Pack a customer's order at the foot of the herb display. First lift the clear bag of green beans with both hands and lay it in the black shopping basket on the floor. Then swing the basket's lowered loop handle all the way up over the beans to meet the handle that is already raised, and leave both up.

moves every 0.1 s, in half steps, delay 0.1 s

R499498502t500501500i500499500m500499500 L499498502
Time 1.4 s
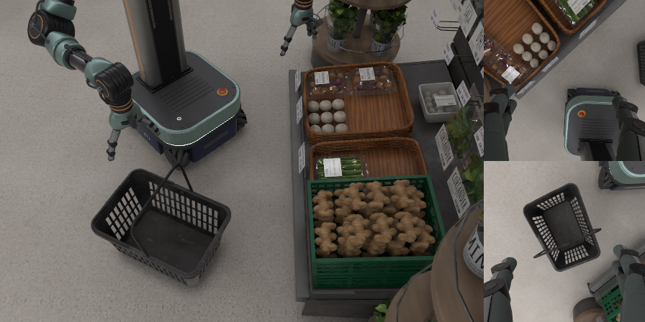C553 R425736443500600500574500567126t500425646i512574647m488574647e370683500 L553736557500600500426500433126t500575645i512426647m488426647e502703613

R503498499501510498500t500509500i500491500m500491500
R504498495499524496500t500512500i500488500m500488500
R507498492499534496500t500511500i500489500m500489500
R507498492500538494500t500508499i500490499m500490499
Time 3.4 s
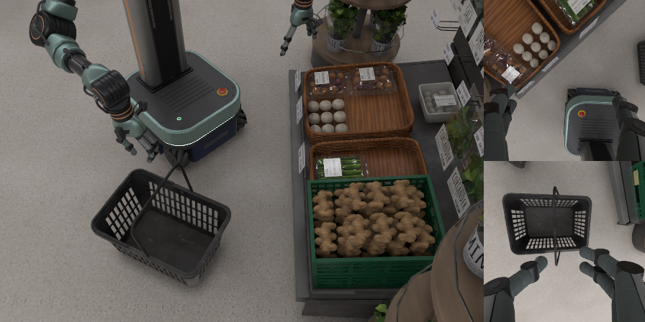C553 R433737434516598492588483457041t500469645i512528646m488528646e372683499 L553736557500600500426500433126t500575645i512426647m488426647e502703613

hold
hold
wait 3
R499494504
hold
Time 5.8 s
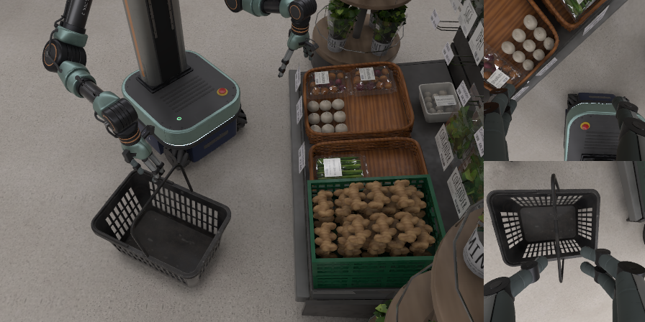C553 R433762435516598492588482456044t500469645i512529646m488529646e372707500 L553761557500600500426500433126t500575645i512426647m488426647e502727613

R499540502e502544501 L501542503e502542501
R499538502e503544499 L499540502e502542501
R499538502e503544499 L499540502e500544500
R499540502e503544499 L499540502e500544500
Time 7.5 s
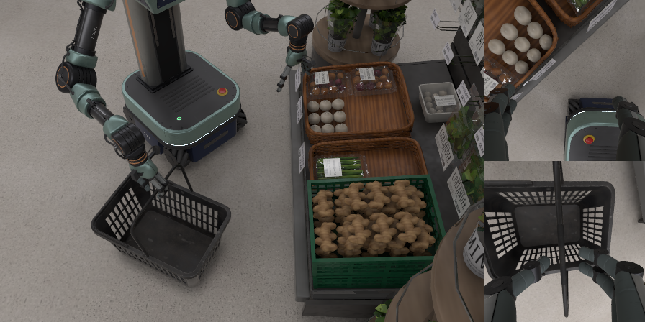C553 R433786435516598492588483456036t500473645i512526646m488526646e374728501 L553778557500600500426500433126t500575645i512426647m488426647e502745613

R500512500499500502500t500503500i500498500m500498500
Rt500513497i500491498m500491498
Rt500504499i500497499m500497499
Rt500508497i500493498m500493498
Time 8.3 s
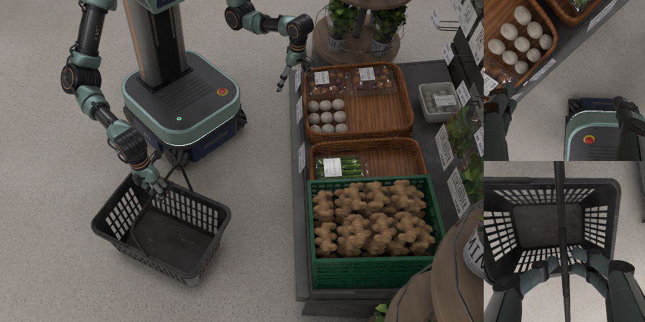C553 R434790435515599492588483456017t500483645i512517646m488517646e377730502 L553778557500600500426500433126t500575645i512426647m488426647e502745613

Rt500505500i500496500m500496500
Rt500505500i500496500m500496500
Rt500505500i500495500m500495500
Rt500505500i500495500m500495500
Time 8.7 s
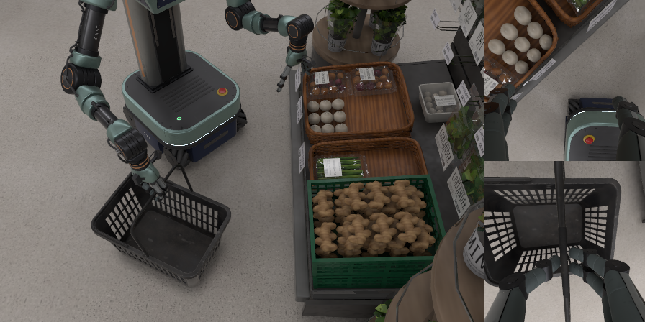C553 R434790435515599492588483456007t500488646i512513646m488513646e377730502 L553778557500600500426500433126t500575645i512426647m488426647e502745613

Rt500505500i500495500m500495500
Rt500505500i500495500m500495500
Ri500495500m500495500
Rt500504498i500498499m500498499
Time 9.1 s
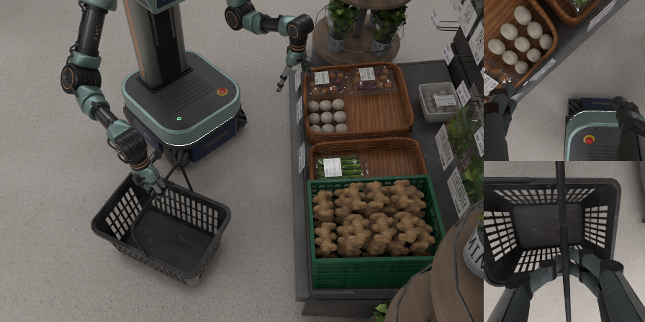C553 R434790435515599492588483456000t500493646i512508647m488508647e377730502 L553778557500600500426500433126t500575645i512426647m488426647e502745613

Rt500512493i500491495m500491495
Rt500520488i500485492m500485492
Rt500522487i500483491m500483491
Rt500520488
Rt500518489i500484492m500484492
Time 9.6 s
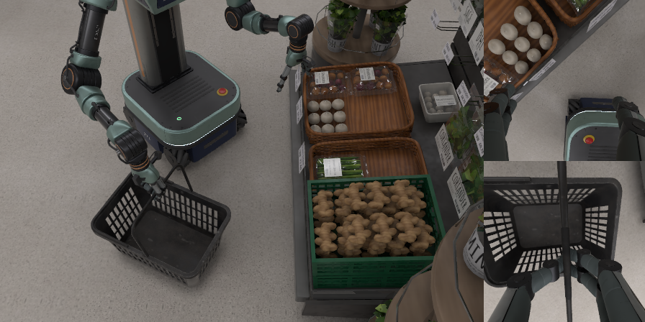C553 R434791435515599492588483456000t500497643i512505645m488505645e377730503 L553778557500600500426500433126t500575645i512426647m488426647e502745613

hold
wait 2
R500490500
hold
hold
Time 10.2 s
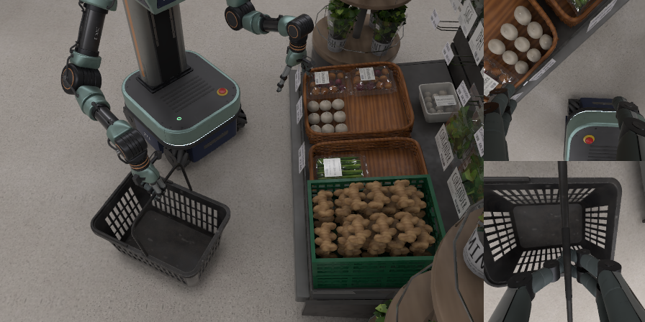C553 R434790435515599492588483456000t500498643i512505645m488505645e377730502 L553778557500600500426500433126t500575645i512426647m488426647e502745613

hold
R500486500
R500476500
R499466502
R501456503
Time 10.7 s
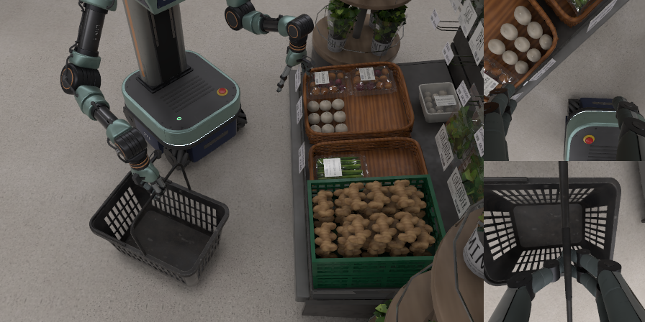C553 R434788434515599492588483456000t500498643i512505645m488505645e376728501 L553778557500600500426500433126t500575645i512426647m488426647e502745613

R501448503
R500444500
R499462502
R499480502
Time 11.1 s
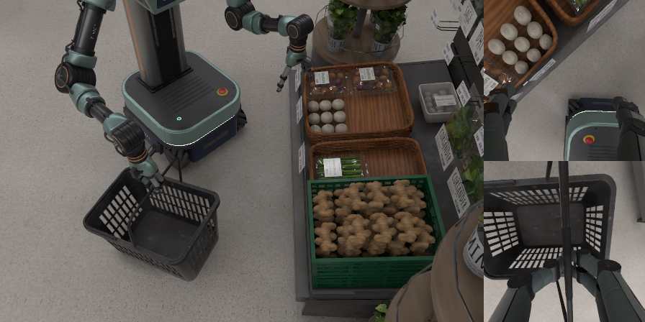C553 R434780434515599492588483456000t500498643i512504645m488504645e373726500 L553778557500600500426500433126t500575645i512426647m488426647e502745613

R501492503
hold
R502492501
R504484499500502500500
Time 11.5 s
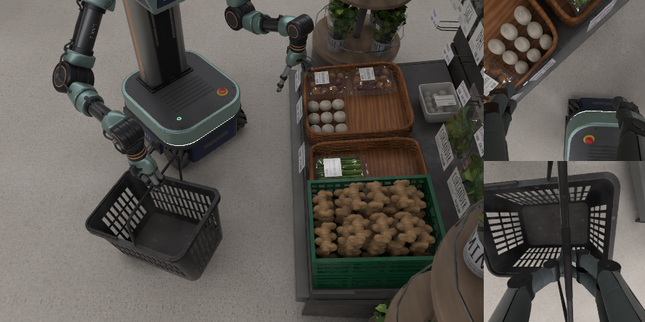C553 R434778434515599492588483456000t500498643i512504645m488504645e373725499 L553778557500600500426500433126t500575645i512426647m488426647e502745613

R512474496500506500500
R524462492500510500500
R536458490500512500500
R546460485498518499500
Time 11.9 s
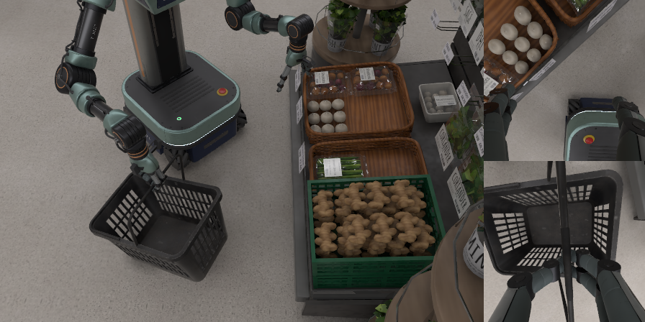C553 R436775433515599492586483452000t500498643i512504645m488504645e376726498 L553778557500600500426500433126t500575645i512426647m488426647e502745613

R556468482498522499500
R564478483500524500500
R570486483500528500500
R573492486500530500500
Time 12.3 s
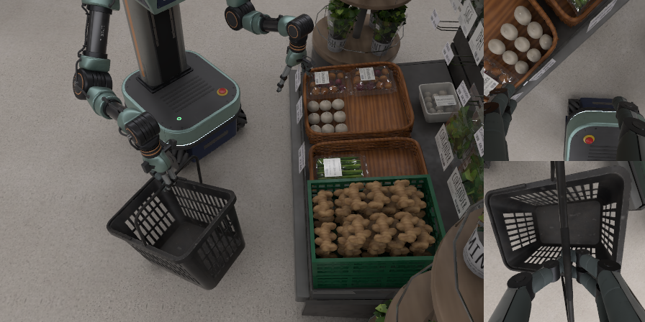C553 R447770429514599490579483440000t500498643i512504645m488504645e390729495 L553778557500600500426500433126t500575645i512426647m488426647e502745613

R578494490498532499500
R582492496498534499500
R585492501498536499500t500517490
R585492507500536500500
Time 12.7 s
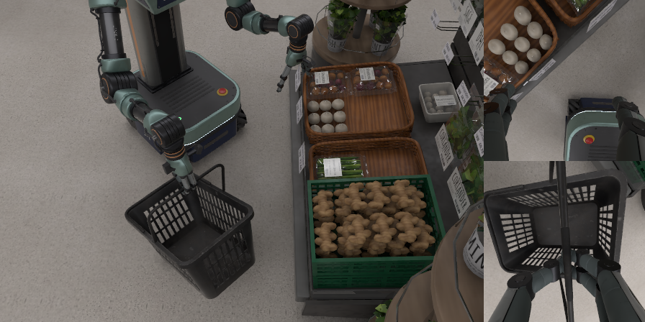C553 R465770427511599487560483422000t500498643i512504645m488504645e415730496 L553778557500600500426500433126t500575645i512426647m488426647e502745613

R581492512499534502500
R579492518498534499500
R580492525498536499500
R572492530498534499500
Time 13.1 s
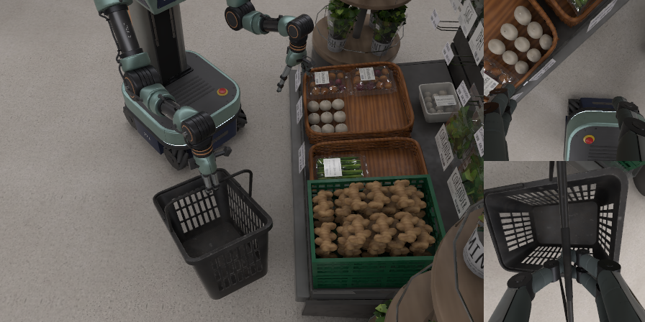C553 R482770429507599485539483409000t500498643i512504645m488504645e431727500 L553778557500600500426500433126t500575645i512426647m488426647e502745613

R571492534498532499500
R564496536498530499500
R558500538500530500500
R552506538500526500500
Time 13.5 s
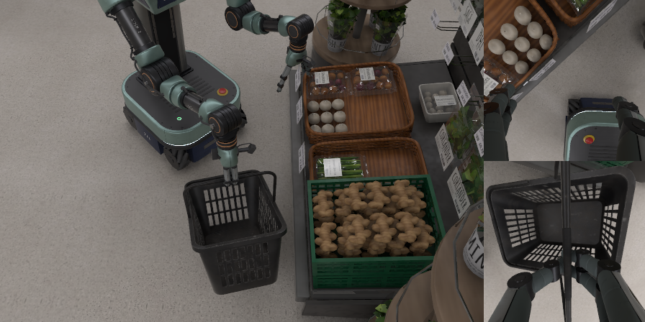C553 R495770435503599483520483403000t500498643i512504645m488504645e441725503 L553778557500600500426500433126t500575645i512426647m488426647e502745613

R546510538500524500500
R538512535498520499500
R530514530498516499500
R520514520500510500500
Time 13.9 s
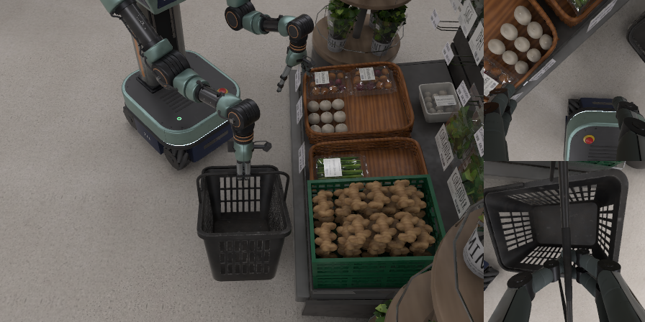C553 R505773442500599483502483402000t500498643i512504645m488504645e448723508 L553778557500600500426500433126t500575645i512426647m488426647e502745613

R512512515501506498500t500516491
R505518508
R501526504
R499534502
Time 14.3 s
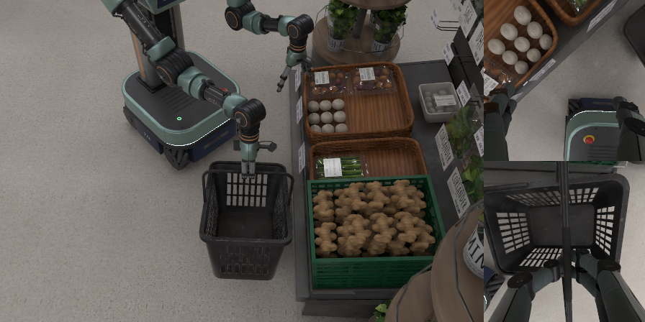C553 R508777445500598483497483402000t500498643i512504645m488504645e450722510 L553778557500600500426500433126t500575645i512426647m488426647e502745613

R499536502
R499534504500500500500t500518489
R500530506
R500522511
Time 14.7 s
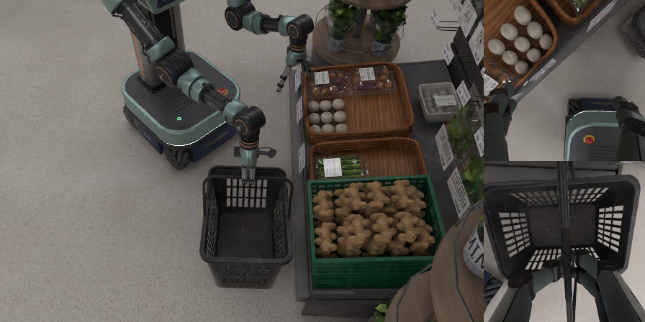C553 R508786445499599483497483402000t500499643i512504645m488504645e450722509 L553778557500600500426500433126t500575645i512426647m488426647e502745613

R501516515t500517489
R499508515
R498500510
R498494506
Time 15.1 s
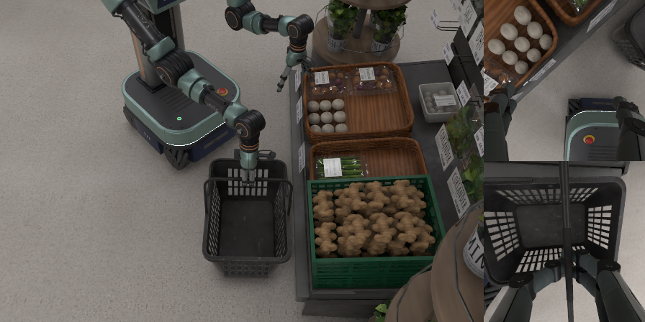C553 R508790448499599483497483401000t500500643i512504645m488504645e450724511 L553778557500600500426500433126t500575645i512426647m488426647e502745613

hold
hold
hold
R500496500t500505497i500494498m500494498
Rt500495502i500503501m500503501
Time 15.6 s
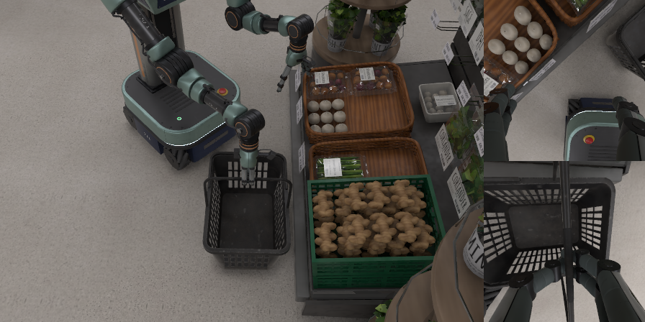C553 R508790448499599483497483402000t500499643i512504645m488504645e450724511 L553778557500600500426500433126t500575645i512426647m488426647e502745613

R499496502t500486502i500511501m500511501
Rt500481502i500518501m500518501
Rt500475501i500525501m500525501
Rt500473501i500527501m500527501
